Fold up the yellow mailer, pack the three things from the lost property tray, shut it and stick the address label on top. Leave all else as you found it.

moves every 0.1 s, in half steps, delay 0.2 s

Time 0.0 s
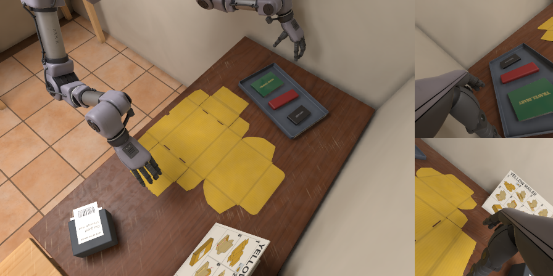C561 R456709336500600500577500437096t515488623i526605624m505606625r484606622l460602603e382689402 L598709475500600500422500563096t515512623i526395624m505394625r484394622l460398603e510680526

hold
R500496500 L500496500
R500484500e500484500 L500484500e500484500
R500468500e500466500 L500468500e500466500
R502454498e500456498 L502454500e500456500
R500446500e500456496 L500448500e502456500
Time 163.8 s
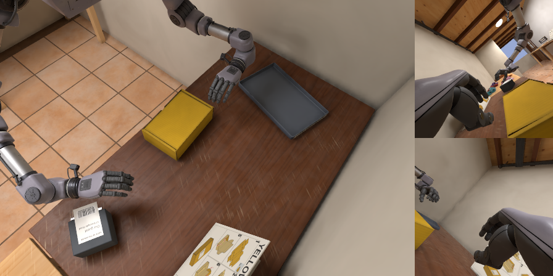C561 R444710319585553506553415503030t515524624i522569626m505569625r487570622l467571609e342663360 L516706404462571440537571560030t515476624i522431625m505431625r487430621l467430609e482680494

B470468447
B472469449
B478476459
B487487477
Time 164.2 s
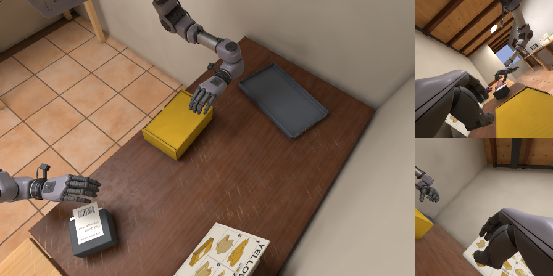C561 R413709314585553495553415497030t515524624i522569626m505569625r487570622l467571609e317663367 L495706390455570445544571555030t515476624i522431625m505431625r487430621l467430609e473680483

hold
hold
hold
hold
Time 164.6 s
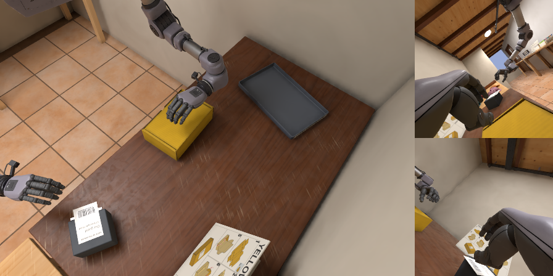C561 R392710313584553488552415492030t515524624i522569626m505569625r487570622l467571609e301663374 L480706382451571449549571551030t515476624i522431625m505431625r487430621l467430609e465680476

hold
hold
R504526492498500496500
R507552486498500494500
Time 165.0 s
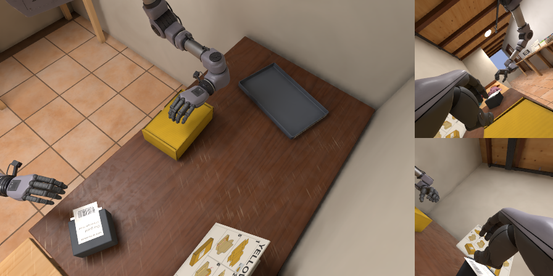C561 R393710313584553489552415493030t515524624i522569626m505569625r487570622l467571609e302663373 L481706382451570449548571551030t515476624i522431625m505431625r487430621l467430609e466680477

R517558481
R519554475
R524540471500500500500
R528528472
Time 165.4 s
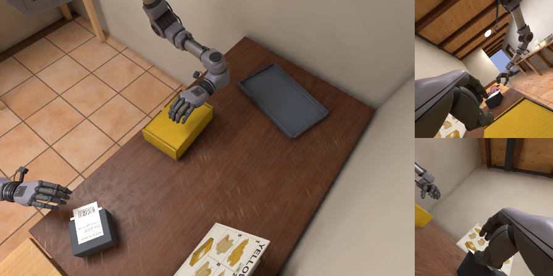C561 R395718310586550488550413493030t515524624i522569626m505569625r487570622l467571609e312669372 L481706382451571449549571551030t515476624i522431625m505431625r487430621l467430609e466680477

R528514472
R526504473
R517502481
R511502489
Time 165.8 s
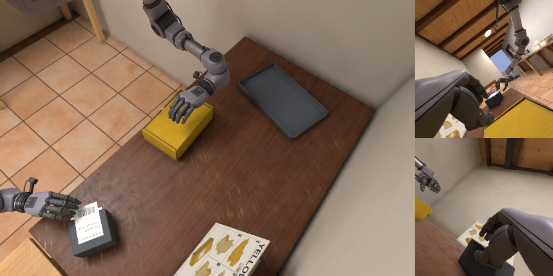C561 R401725304586550488549413493030t515524624i522569626m505569625r487570622l467571609e326671365 L481706382451571449549571551030t515476624i522431625m505431625r487430621l467430609e466680477

hold
R502500498
hold
hold
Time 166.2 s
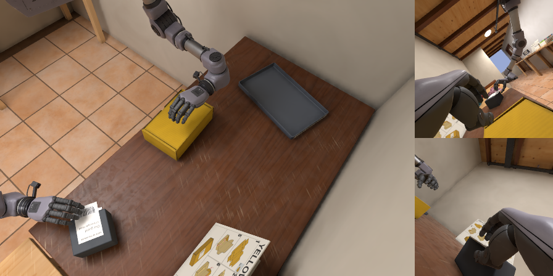C561 R404725301586550488549413493030t515524624i522569626m505569625r487570622l467571609e330671362 L481706382451571449549571551030t515476624i522431625m505431625r487430621l467430609e466680477

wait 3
R502500502
hold
R500500500
hold
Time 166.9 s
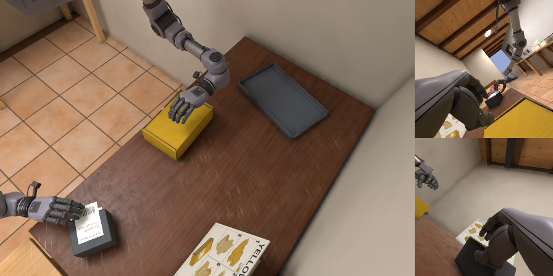C561 R404725301586550488550413493030t515524624i522569626m505569625r487570622l467571609e330671362 L481706382451570449548571551030t515476624i522431625m505431625r487430621l467430609e466680477

hold
Rt500503500i500496500m500497500r500497500l501497500
Rt500505500i499494500m500496500r500495500l501495500
Rm500496500
Rt500504500i499494500m500495500r500495500l501496500
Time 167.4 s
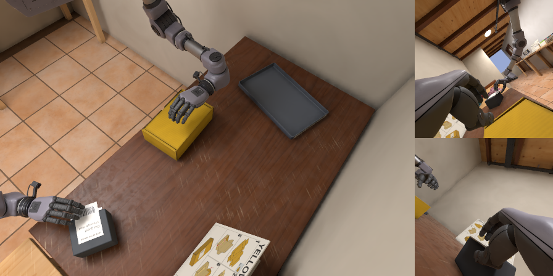C561 R404725301586550488550413493029t515524624i522569626m505569625r487569622l467570609e330671362 L481706382451570449548571551030t515476624i522431625m505431625r487430621l467430609e466680477

Rt500504500i499494500m500495500r500495500l501496500
Rt500504500i499494500m500495500r500495500l501496500
Rt500504500i499493499m500495500r500495500l501496500
Rt500504500i499493499m500495500r500495500l501496500
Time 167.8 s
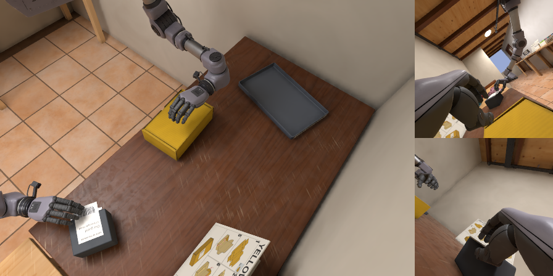C561 R404725301586550488550413493017t515530624i522561626m505563625r488563622l468564609e330671362 L481706382451570449548571551030t515476624i522431625m505431625r487430621l467430609e466680477

Rt500504500i499494500m500495500r500495500l501496500
Rt500504500i500500499m500495500r500495500l501496500
Rt500504500i500501499m500495500r500495500l501496500
Rt500504500i500501499m500499500r500496500l501496500
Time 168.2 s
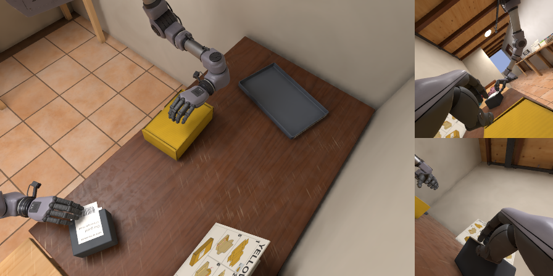C561 R404725301586550488550413493006t515535624i521555626m505557625r488557622l469559609e330671362 L481706382451570449548571551030t515476624i522431625m505431625r487430621l467430609e466680477

Rt500502499i500498500m500499499r500496500l501495500
Rt501507497i500495499m500497498r500498499l501494500
Rt501512496i499492498m500495498r500496498l501496500
Rt501513495i499492497
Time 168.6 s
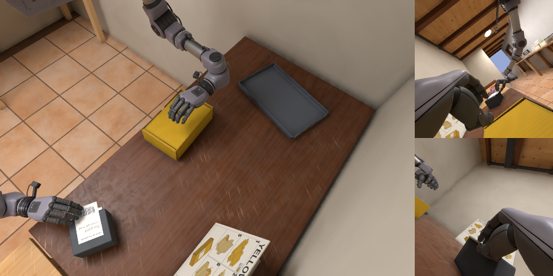C561 R404725301586550488549413493003t515537625i521556625m505556626r489553623l470554609e330671362 L481706382451570449548571551030t515476624i522431625m505431625r487430621l467430609e466680477

R500486500t501511496m500495497
R500458498m500494497
R500430494l500499500
R502408492m500497499
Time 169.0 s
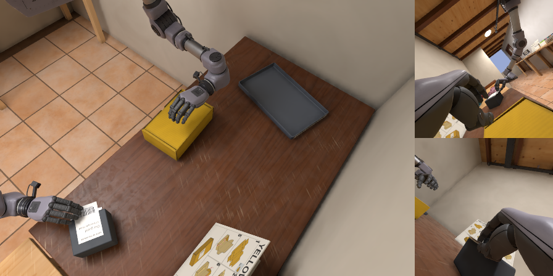C561 R404723301586550488549413493000t515541623i521553625m505554625r489553622l471550609e329671363 L481706382451571449549571551030t515476624i522431625m505431625r487430621l467430609e466680477

R510406501500498500500i499493497
R521416517500494498500
R534434542500490498500
R546462565500488498500
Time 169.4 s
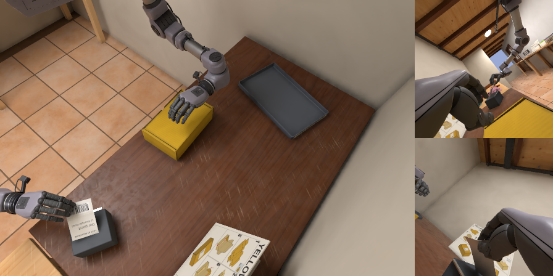C561 R405706300585551489550414493000t515541623i521553625m505552624r489551621l471550609e316667366 L481706382451570449548571551030t515476624i522431625m505431625r487430621l467430609e466680477

R554480579500486498500
R558488581500484500500
R558492581500484500500
R557494583500484500500
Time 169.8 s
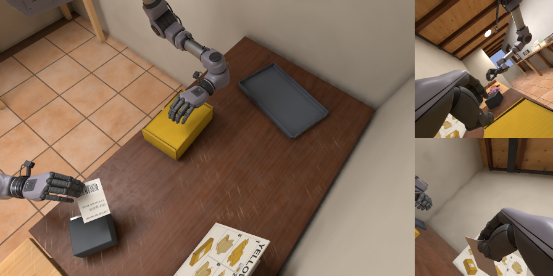C561 R415695313587550497550413498000t515541623i521552625m505552624r489551621l471549609e312668371 L481706382451571449548571551030t515476624i522431625m505431625r487430621l467430609e466680477

R557494583500484500500
R558496581500484500500
R558498581500484500500t502509497m500499499
R557500583500484500500
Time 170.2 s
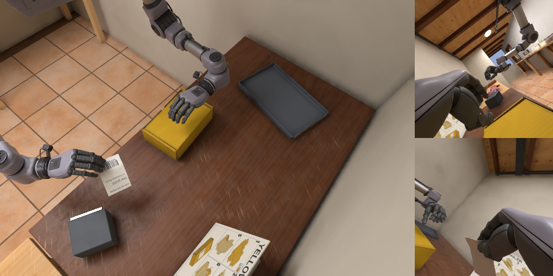C561 R427694332586550507550414504000t515541623i521552625m505552624r489551621l471549609e319676381 L481706382451571449549571551030t515476624i522431625m505431625r487430621l467430609e466680477

R558500581500484500500
R558502581500484500500
R558506581500484500500
R558510581500484500500
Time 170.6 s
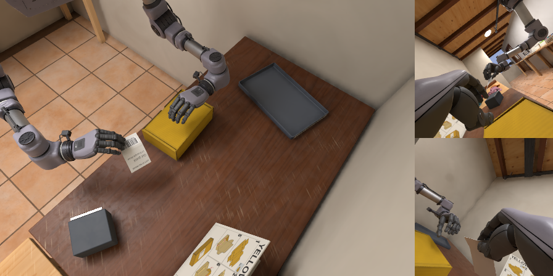C561 R440694351585550517549413510000t515541623i521553625m505552624r489551621l471549609e333683395 L481706382451571449549571551030t515476624i522431625m505431625r487430621l467430609e466680477

R550516571500484500500
R537524552500488500500
R522522529500492500500
R509512513
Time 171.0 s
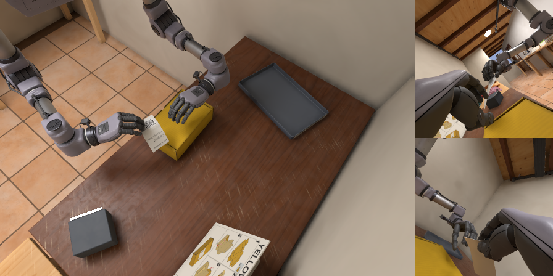C561 R453696369582550527547413515000t515541623i521553625m505552624r489551621l471549609e350686409 L481706382451571449549571551030t515476624i522431625m505431625r487430621l467430609e466680477

R500502502
hold
hold
Rt501508498i499492497m500499501r500498499 B499504505
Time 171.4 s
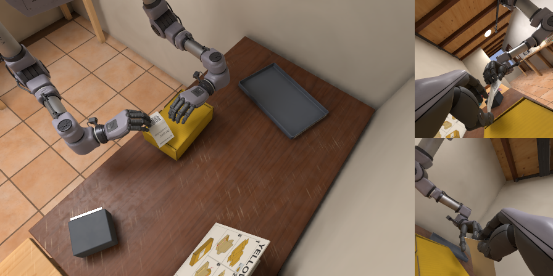C561 R456699373582550530547413517000t515541623i521553625m505552624r489551621l471549609e354686411 L481706382451570449549571551030t515476624i522431625m505431625r487430621l467430609e466680477

B497514519
B495525536
B493531546
Rt501509497i499491497m500498499l500499500 B493530543
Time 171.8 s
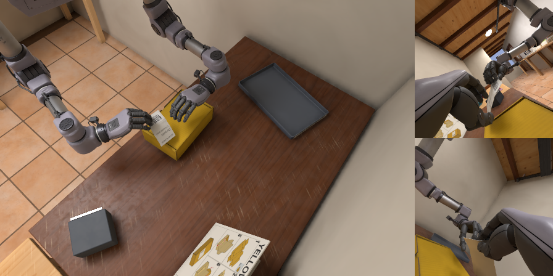C561 R458699376581550532546413519000t515541623i521552625m505552625r489551621l471549609e356686412 L483706386452570447547571552030t515476624i522431625m505431625r487430621l467430609e467680481

B495522531
R498500498
hold
hold
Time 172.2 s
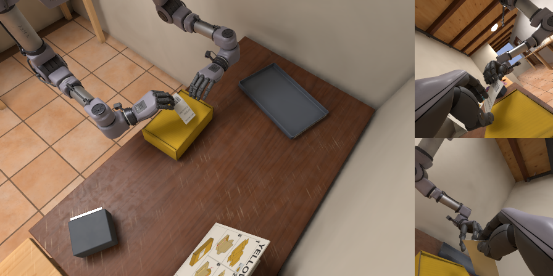C561 R475699397576549542544413524000t515541623i521552625m505552625r489551621l472549609e369686419 L499706410459571442541571558030t515476624i522431625m505431625r487430621l467430609e470680500

hold
hold
Rt501510496i499490496m500498499
hold
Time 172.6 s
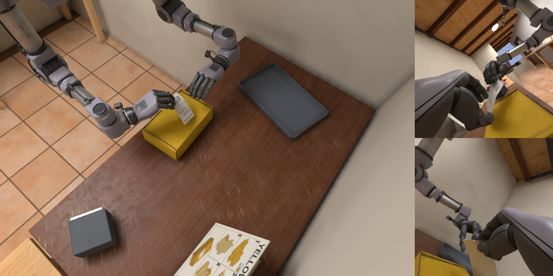C561 R475699396576550541544413524000t515541624i521552625m505552625r489551621l472549609e368686419 L499706409459570442540571558030t515476624i522431625m505431625r487430621l467430609e470680500

hold
R498516500500500502500
R494534498498500504500
R486542493
